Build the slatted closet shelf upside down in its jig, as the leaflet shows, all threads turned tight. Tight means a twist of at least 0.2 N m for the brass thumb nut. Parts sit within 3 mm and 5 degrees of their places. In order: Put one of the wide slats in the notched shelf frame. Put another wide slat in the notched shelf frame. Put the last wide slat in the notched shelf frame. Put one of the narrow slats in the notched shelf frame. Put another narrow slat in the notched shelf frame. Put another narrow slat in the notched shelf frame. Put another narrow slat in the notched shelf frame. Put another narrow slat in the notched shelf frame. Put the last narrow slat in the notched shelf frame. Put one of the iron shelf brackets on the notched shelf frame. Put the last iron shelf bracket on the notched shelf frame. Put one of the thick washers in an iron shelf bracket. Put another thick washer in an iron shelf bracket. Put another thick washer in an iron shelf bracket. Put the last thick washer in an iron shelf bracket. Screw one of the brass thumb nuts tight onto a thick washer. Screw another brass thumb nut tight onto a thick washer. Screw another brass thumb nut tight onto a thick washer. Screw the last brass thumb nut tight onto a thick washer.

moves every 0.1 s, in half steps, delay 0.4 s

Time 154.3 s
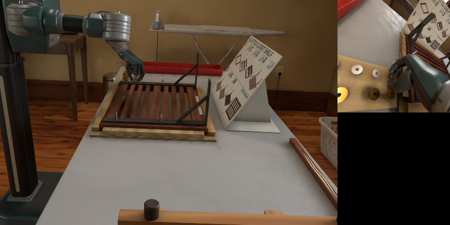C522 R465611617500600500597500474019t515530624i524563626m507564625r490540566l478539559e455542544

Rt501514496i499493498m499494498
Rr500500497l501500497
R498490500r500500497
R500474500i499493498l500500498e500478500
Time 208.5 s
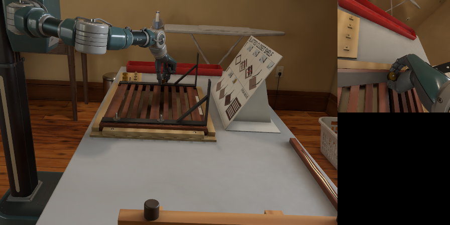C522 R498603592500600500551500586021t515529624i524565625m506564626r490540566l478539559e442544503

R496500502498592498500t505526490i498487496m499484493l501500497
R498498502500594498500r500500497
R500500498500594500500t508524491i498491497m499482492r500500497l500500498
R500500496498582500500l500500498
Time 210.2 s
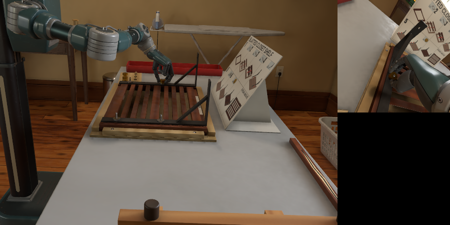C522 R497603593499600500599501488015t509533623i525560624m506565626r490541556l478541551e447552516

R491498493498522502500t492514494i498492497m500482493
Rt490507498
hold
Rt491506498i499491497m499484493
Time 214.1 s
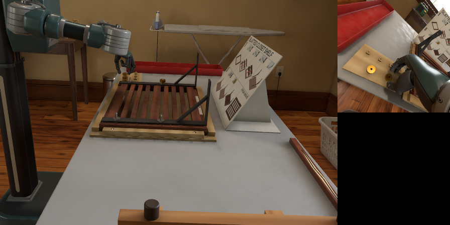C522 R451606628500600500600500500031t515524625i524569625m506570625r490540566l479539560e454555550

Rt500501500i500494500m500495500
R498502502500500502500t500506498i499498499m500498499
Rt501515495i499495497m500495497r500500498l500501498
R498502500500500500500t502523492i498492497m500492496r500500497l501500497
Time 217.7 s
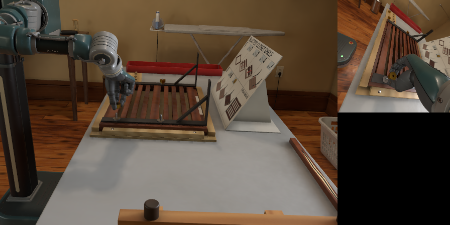C522 R463595489499600500526500597017t514531624i523563625m505563624r490543556l478542551e379540464

R500498502
hold
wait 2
R498508502502500500500
R498518502504498500500
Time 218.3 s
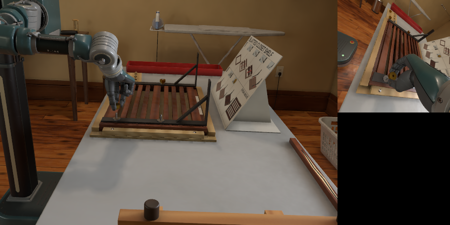C522 R463595489499600500526500597017t514531624i523563625m505563624r490543556l478542551e379540464

R496520502
R496516502
R498518502
R498522502500502500500
R498518502500512500500
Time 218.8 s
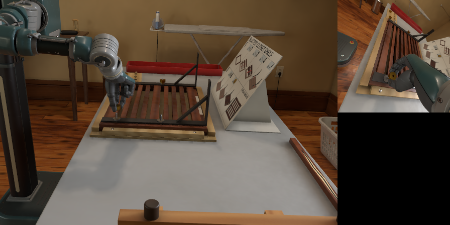C522 R463596489499600501526499597017t514531624i523563625m505563624r490543556l478542551e380540464

R498508502500524500500
R498500502500538500500
R498498502500546498500
R498498502500540498500
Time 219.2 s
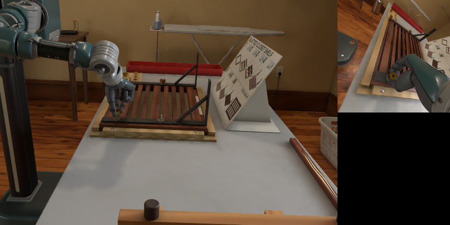C522 R463601489499600502526499596017t514531624i523563625m505563624r490543556l478542551e379541464

R498498502500528500500
R500498502500516500500
hold
Rt503520493m501492497
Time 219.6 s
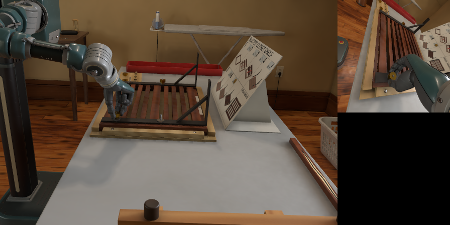C522 R462602489500600502550499586017t514531624i523563625m505563624r490543556l478542551e372539464

hold
hold
R501498506498488500500t501511497i499494498m500496498
R501496510498478500500t499500500i499500500m499500500
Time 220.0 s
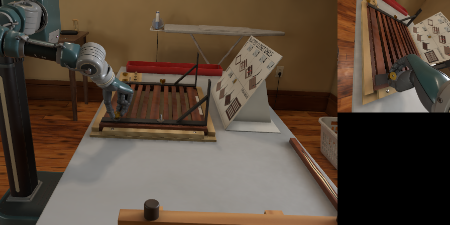C522 R462602489500600502559499581017t514531624i524563625m506563624r490543556l478542551e371539464

R503496512498482500500t499499500i500501500m499501500
R501496514t500500499i500502500m500502500
R494498523t500501499i500503500m500503500
R487498531t500501499i500503500m500503500
R494498541500498500500t501504499m500501500
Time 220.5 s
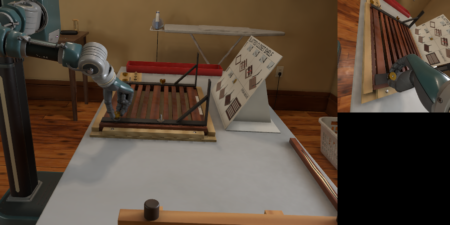C522 R463602490500600501551500586020t514528625i523563625m506563624r490543556l478542551e374539464

R506498544t502507499
R527500533t501509499
R542500516t498511498
R539500488t496508498
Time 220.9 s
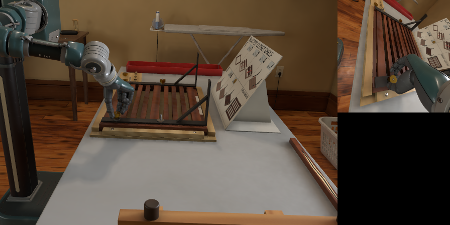C522 R462602493500600500550500586031t513521625i523566625m506567624r490543556l478542551e373539464

R525500467t494504499
R500500462t499497500r500498504l500499503
R481498468t500495501m500501500
R466498481t502493502r500500503l500499503
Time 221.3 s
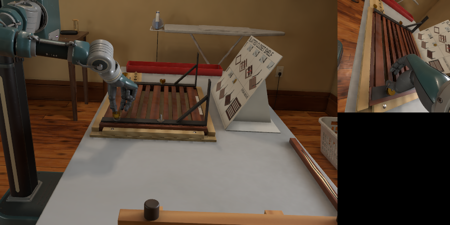C522 R467602498500600500550500587022t516530624i523567625m506566624r490543556l478542551e379541464

R459500494t503491502r500500502
R461502516t505492502r500500502l501500502
R471500531t508496501l501500501
R490498541t506500500r500499501
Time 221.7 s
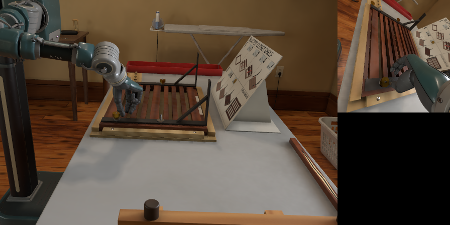C522 R469602492500600501550500587019t512533622i523567625m506566624r490541559l478541553e379541464

R508498541t503503500l500499501
R527500530t499504499
R539500512t497505499
R537500486
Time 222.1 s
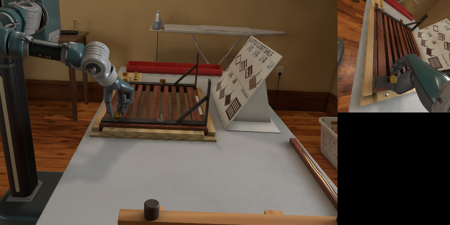C522 R461602493500600500550500587032t516521625i523567625m506567624r490542561l478540555e373539464

R527500467t493502500
R502500458t492498500
R480502462t493495501
R463500475t496492501
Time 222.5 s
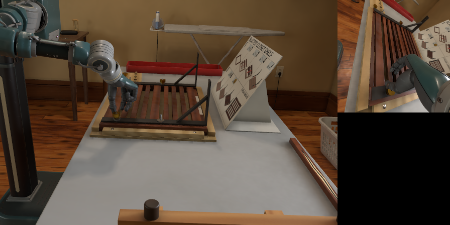C522 R467602499499600500550500587025t521527624i523567625m506567624r490541562l478539556e379541464

R457500492t500491502
R461500514t503492502
R473500529t506496501
R492500539t506500500
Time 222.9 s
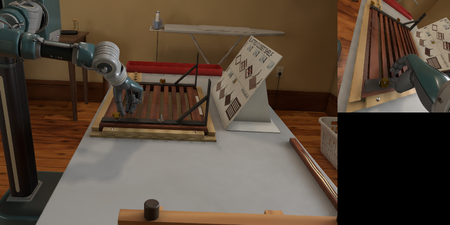C522 R469602492500600500550500587020t511532623i523567625m506567624r490541562l478539556e379541464

R508500539t505504500
R527500529t503506499
R540498514t500509499
R539498488t497510499
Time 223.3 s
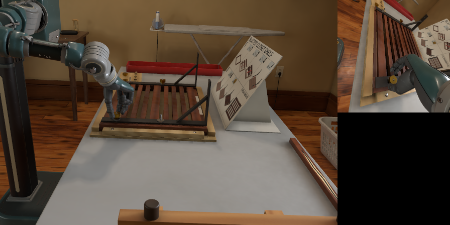C522 R461602493500600500550500587034t512518625i523567625m506567624r490541562l478539556e373539464

R529498467t493507499
R504500455t492502500
R482502462t493497500
R465500475t495493501
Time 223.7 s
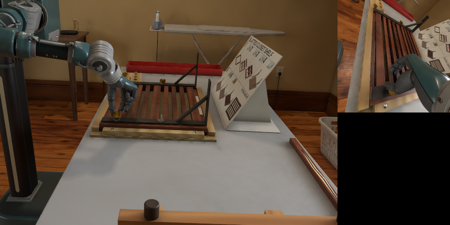C522 R467602499499600500550500587027t522525624i523567625m506567624r490541562l478539556e379541464

R457500492t499490502
R461500512t503489502
R468500527t508493502
R488500539t510498501
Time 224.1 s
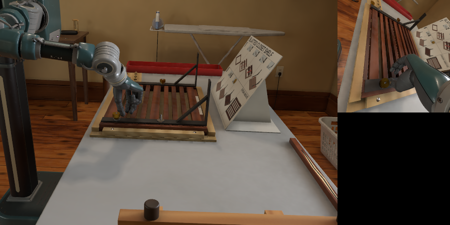C522 R469602493500600501550500587017t512535622i523567625m506567624r490541562l478539556e379541464

R506500542t509504500
R527500531t506507500
R540500514t502509499
R539498488t499509499
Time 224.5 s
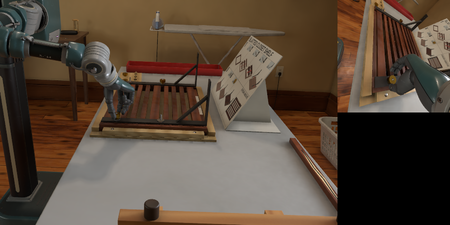C522 R462602493500600500550500587034t510518625i523567625m506567624r490541562l478539556e373539464

R527498465t494507499
R504500455t492502500
R482502460t492497500
R465502475t494492501
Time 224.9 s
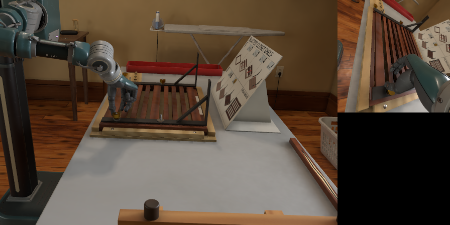C522 R465603499499600500550500587030t522522625i523567625m506567624r490541562l478539556e377541464

R457502490t498488502
R459502512t502487503
R467500529t508491502
R486500544t510497501
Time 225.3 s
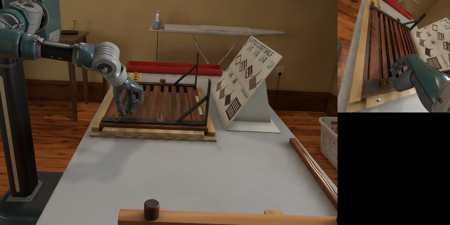C522 R469602493500600501550500587016t514536622i523567625m506567624r490541562l478539556e379541464

R507500546t509503500
R530500535t505505500
R546498516t501506500
R541498486t499505500
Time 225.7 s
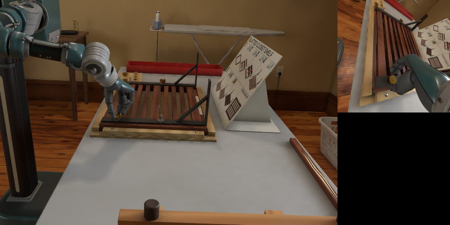C522 R461603493500600500550500587034t510518625i523567625m506567624r490541562l478539556e373539464

R524498461t496503499
R498500454t496501499
R474500460t496498500
R459500476t498495501
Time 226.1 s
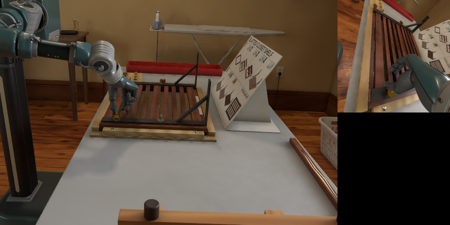C522 R468603499499600500550500587028t519524625i523567625m506567624r490541562l478539556e380542464

R457500494t501494501
R461500516t504495501
R471500533t506498501
R488500545t506501501
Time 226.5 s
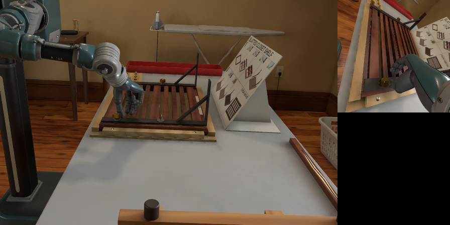C522 R468603491500600500550500587022t512530623i523567625m506567624r490541562l478539556e377541464

R505500548t505504500
R530500539t503507499
R544500520t500507499
R543498488
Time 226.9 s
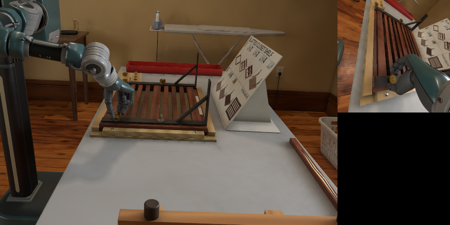C522 R462603493500600500550500587033t513520625i523567625m506567624r490541562l478539556e373539464

R524498461t497502500i500501500
R498498454t498499500r500500502l501500501
R474500464t498497500l501500502
R460498480m500500501
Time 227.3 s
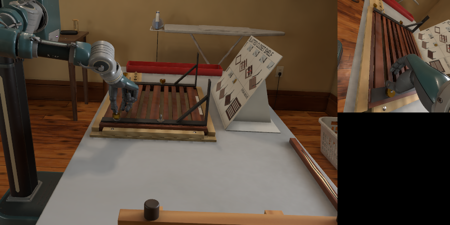C522 R468603499499600500550500587026t517526624i523567625m506567624r490541562l478539556e380542464

R457498492t501494501
R466500497t505495501
R480498496t506498501
Rt503501500r500500501
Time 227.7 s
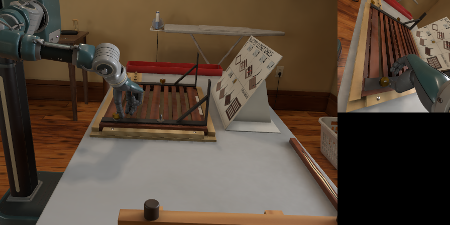C522 R468603491500600500550500587023t512529623i523568625m506567624r490541564l479539557e377541464

R498498498t500502500l500500501
Rr500500502
Rl500500501
hold
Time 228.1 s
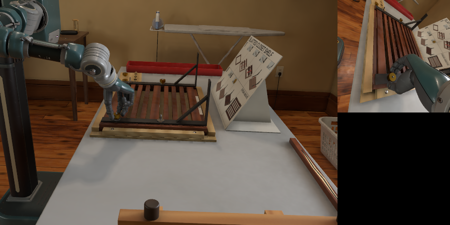C522 R462603489500600500550500587029t515523625i523568625m506567625r490541564l479539558e373539464

R498500502t500505500i500496500m501495500
hold
R498500502500504500500t500505500i500496500m500495500
R498500502500510500500t499500500i500496501m500500499
R496500500500530500500t500510497i500497499m499495498r500500499
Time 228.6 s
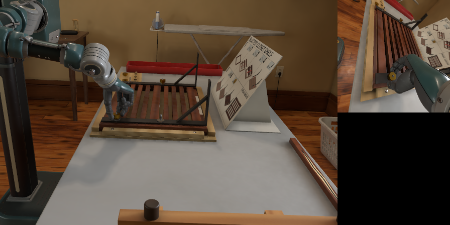C522 R462603489500600500550500587025t515526625i523567625m506566625r490541566l478539559e373539464

R496500500500564500500t502521493i499492497m499490496r500500497l501500498
R496500500500584500500
R498498502500584498500t503519494i498490497m500490496r500500497l501500497
R498498502500578500500t503521492i498488496m500488495r500500497
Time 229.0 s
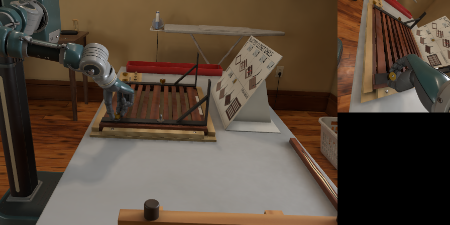C522 R463603489499600501557500582020t515529624i524563626m506564625r490541566l478539559e372538464

R498498502500574500500t503523491i497487495m500487494l500500498
R498500504500570500500t503520492i498488496m500488495r500500497l500500498
R498500502500568500500t502516494i498491497m500491496l500501498
R498500502500572500500r500501497l500501498
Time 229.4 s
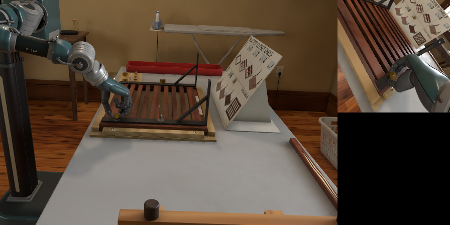C522 R462603489499600501592500539017t515532624i524564625m506563625r490541562l479539556e363533464

R498498504500580500500t503519494i497489497m500490496l500501498
R498498502500588500500t503518494i498490497r500501498l500501498
R498498502500596500500t503520493i498488496m500489496
R498498502498602500500t503523491i498487495m500488495r499501499l500501499
